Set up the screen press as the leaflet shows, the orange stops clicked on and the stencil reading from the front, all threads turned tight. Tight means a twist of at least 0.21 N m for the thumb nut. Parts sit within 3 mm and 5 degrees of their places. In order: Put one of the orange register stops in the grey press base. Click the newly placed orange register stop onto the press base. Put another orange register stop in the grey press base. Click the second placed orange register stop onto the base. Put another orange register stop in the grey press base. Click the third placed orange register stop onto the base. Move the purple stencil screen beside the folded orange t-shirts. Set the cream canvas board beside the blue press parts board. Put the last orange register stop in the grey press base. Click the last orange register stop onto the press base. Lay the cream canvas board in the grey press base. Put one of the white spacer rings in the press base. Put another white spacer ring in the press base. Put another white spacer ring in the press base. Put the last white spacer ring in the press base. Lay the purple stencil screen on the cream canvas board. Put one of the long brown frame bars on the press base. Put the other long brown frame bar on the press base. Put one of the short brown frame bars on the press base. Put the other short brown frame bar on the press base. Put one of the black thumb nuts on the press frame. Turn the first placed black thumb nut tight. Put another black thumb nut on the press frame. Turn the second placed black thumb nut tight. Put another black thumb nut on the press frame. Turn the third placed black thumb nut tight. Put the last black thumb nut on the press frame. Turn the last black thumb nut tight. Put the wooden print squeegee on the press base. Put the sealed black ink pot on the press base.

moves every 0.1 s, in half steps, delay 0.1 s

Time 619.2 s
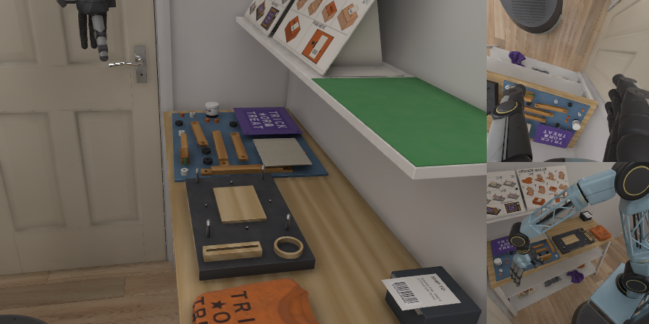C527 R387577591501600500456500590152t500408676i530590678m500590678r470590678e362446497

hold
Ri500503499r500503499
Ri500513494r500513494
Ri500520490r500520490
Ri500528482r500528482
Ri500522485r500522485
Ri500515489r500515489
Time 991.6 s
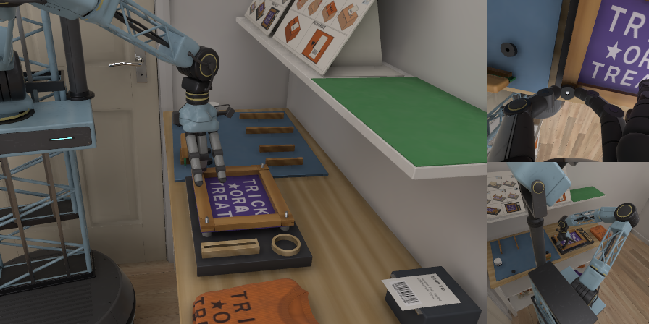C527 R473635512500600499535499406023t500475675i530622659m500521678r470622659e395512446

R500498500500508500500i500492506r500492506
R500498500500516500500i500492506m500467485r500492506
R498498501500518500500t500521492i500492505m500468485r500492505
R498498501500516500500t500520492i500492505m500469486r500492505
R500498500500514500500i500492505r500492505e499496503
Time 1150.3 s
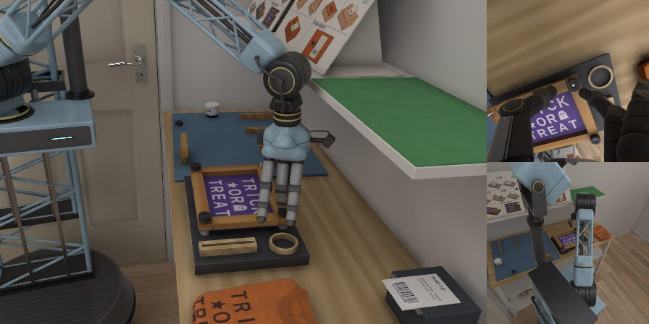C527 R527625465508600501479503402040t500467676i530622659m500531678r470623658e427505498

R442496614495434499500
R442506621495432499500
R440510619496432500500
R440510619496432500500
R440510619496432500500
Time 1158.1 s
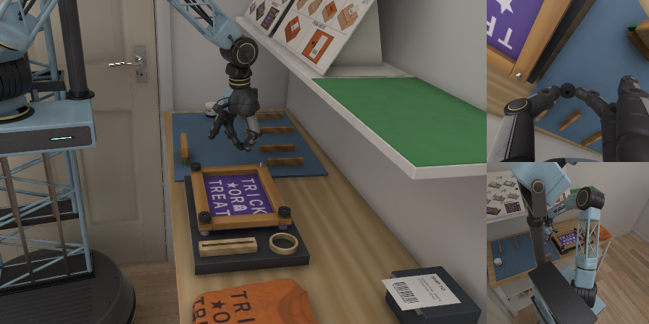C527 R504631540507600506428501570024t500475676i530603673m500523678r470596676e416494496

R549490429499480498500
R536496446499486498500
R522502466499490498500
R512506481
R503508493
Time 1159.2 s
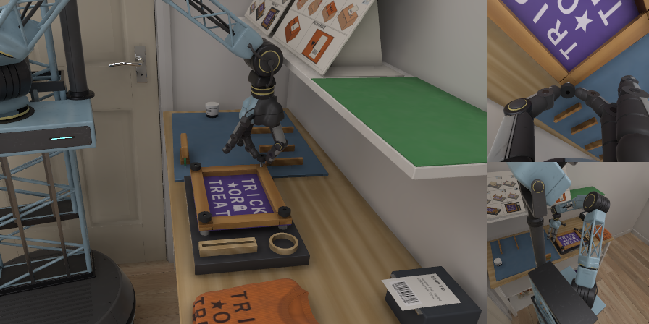C527 R517630521506600507417501556024t500475676i530603673m500523678r470596676e419502484

hold
R500504500
R500506500
R500510500
R500510500502500499500
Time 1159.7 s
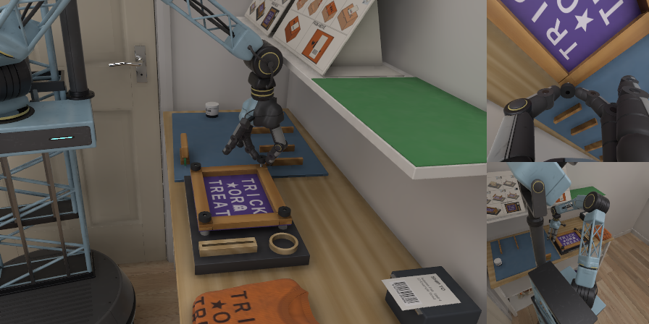C527 R517632522506600507417501556024t500475676i530603673m500523678r470596676e420503484

R499510498
R499510498
hold
R500502500
R500500500
hold
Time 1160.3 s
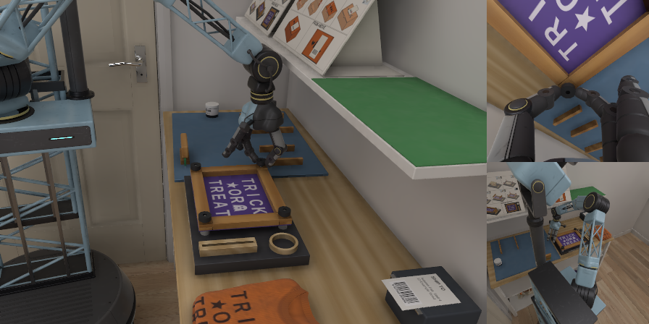C527 R517634522507599508417501556024t500475676i530603673m500523678r470596676e420504483

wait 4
R500500500500538504500
R500500500501576506500
R500500500501592506500
R500500500501594506500
R500500500500594504500
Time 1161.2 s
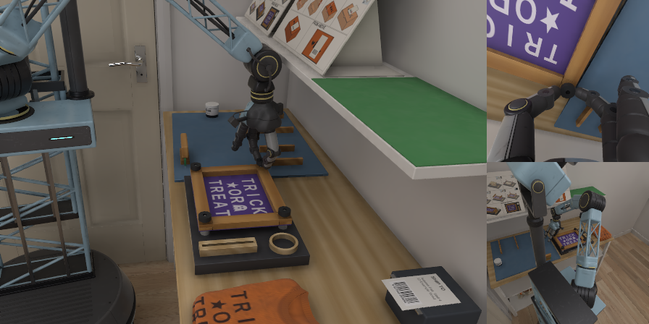C527 R517634521507600506457498590024t500475676i530603673m500523678r470596676e421501491

R500500500500594504500
R498500501502594503500
R500500500503592501500
R498500501503592501500
R498500501504594502500
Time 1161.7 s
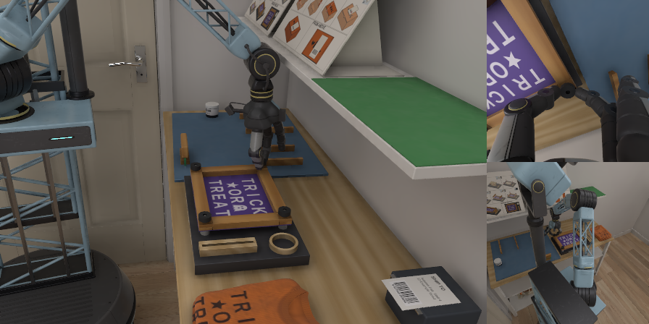C527 R517634521508600502542495590024t500475676i530603673m500523678r470596676e421496505

R500500500505596501500
R500500500505598501500
R498500501507598500500
R498500501507598500500
R500500500507596500500e504498549
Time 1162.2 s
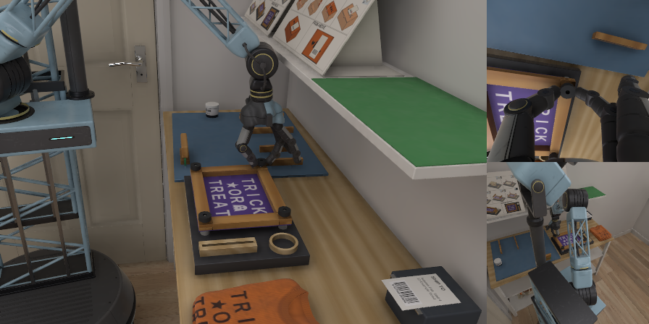C527 R517634521507600501597493521024t500475676i530603673m500523678r470596676e421494517

R501502502507596500500
R499500503507598500500
R501500502507598500500
R501500502505596501500
R501500502505596501500
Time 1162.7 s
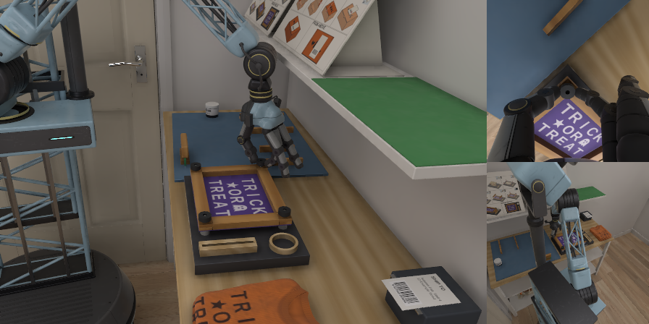C527 R516634521507600502576496435024t500475676i530603673m500522678r470596676e422494529

R501502502505598501500
R501500502507598500500
R501500502506598499500
R501500502505596501500
R501500502505596501500
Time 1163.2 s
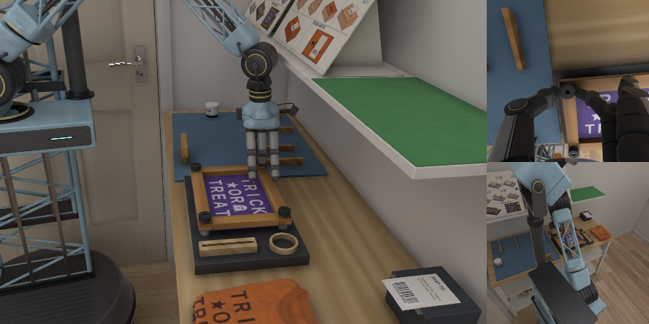C527 R516634521507600502495502400024t500475676i530603673m500522678r470596676e422495540

R503500501507598500500
R501498502507598500500e504514549
R503498501505594501500
R503496501505592501500
R503496501507594500500
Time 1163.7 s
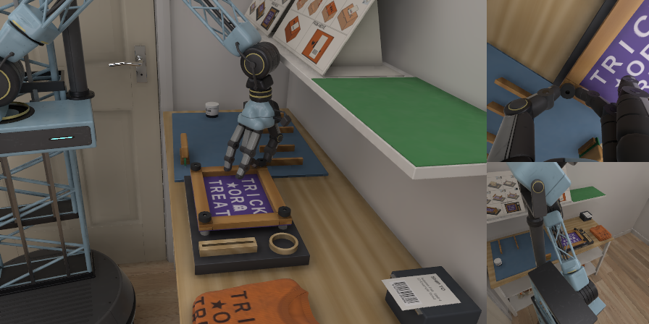C527 R516634522507600501419506442024t500475676i530603673m500523678r470596676e423499552

R502496499507594500500
R502498499505592501500
R502502499505592501500
R502504499504578500500t500504498i500503498m500493498
R500502500503542501500t500501500i500501500m500499500
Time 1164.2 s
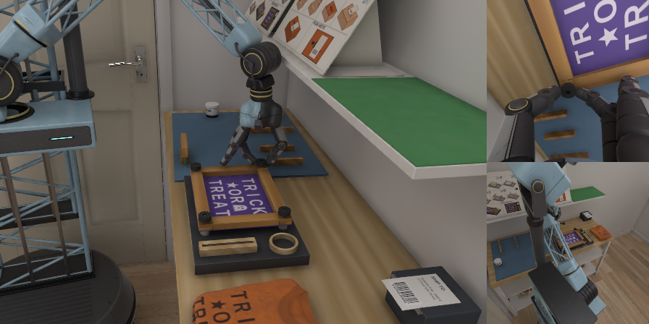C527 R517634522507600502403506525024t500475676i530603673m500523678r470596676e424503563

R499502498500512500500t500499500m500501500
Rt500499500
R498502501500500500500t500498500
Rt500498500i500499501m500501500
R499500498t500495500i500501499m500504500r500504498
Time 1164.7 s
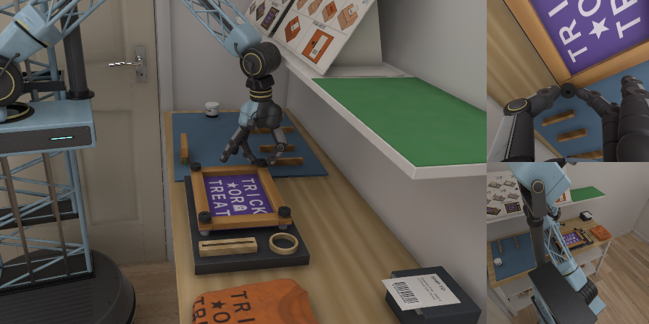C527 R517634522507600502407506536028t500473676i530604673m500525678r470596676e425505565

Ri500502499
Rt500497500i500508495m500502500r500511495
Ri500514490r500517490
Ri500509493r500519488
Ri500513490r500516489
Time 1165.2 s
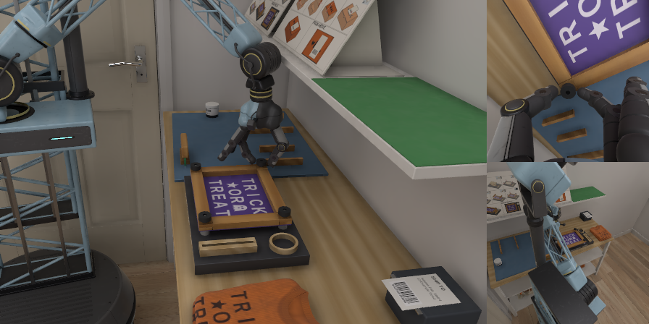C527 R517634522507600502407506536035t500470676i530612668m500528678r470609669e425505565

Ri500511491r500511491
Rr500506495
Ri500508493r500503497
R500498500498484501500i500505496r500505496
R500496500496448500500i500505496e498490485
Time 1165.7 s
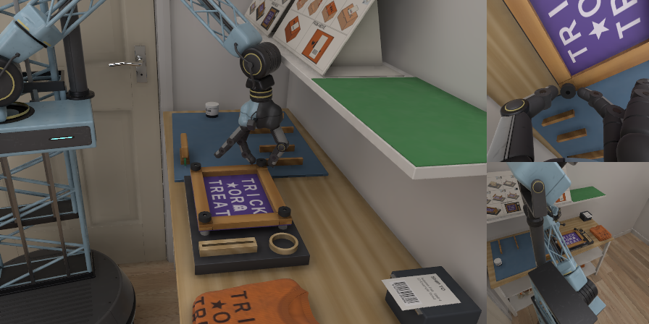C527 R517634522507600502406506535035t500470676i530622660m500528678r470621661e425505565

R499496498495418499500i500502498
R499496498495408499500r500501499
R499496498495406499500i500501499
R500498500495406499500i500503497
R500500500495406499500
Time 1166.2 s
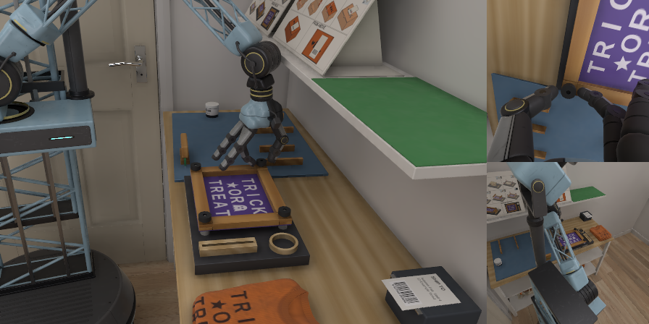C527 R517633522507600502409507459035t500470676i530622659m500528678r470625657e424500556

R499500498495406499500i500503497
R500500500495406499500e495488464
R500500500493406497500
R500502500492404498500
R499500498493402500500
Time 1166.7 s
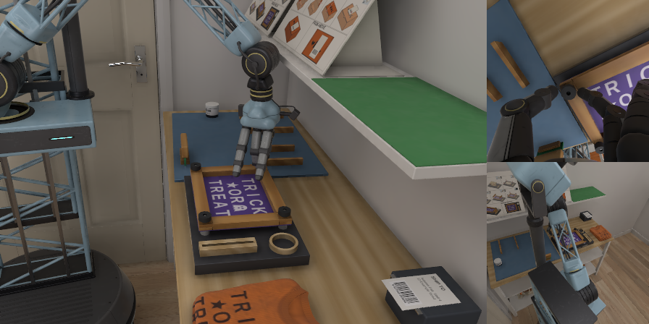C527 R517634522508600501475503403035t500470676i530622659m500528678r470625657e423497545

R500498500495402499500
R500498500495402499500
R497500499493402500500
R500498500493402500500
R500498500495402499500
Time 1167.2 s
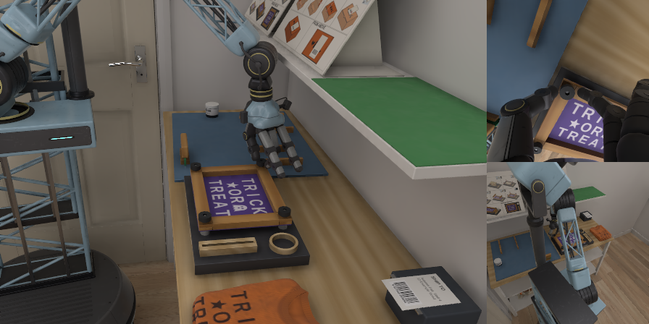C527 R517634522507600501563496422035t500470676i530622659m500528678r470625657e422494533

R500498500495402499500e498498462
R498498501493402500500
R499498503493402500500
R499498498495402499500
R499500498495402499500
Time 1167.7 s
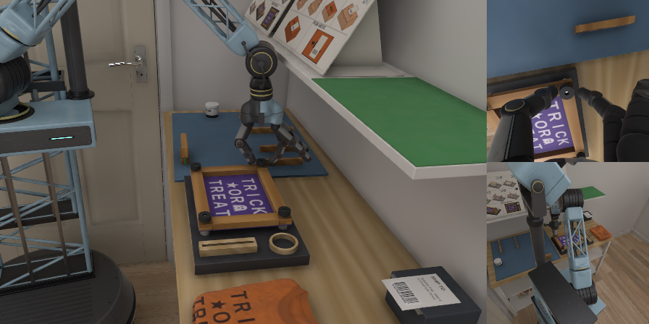C527 R517633522507600501600492504035t500470676i530622659m500528678r470625657e421494523

R500500500493402500500
R500500500493402500500
R500500500493400500500
R497502499495402499500e500508461
R498502501495402499500
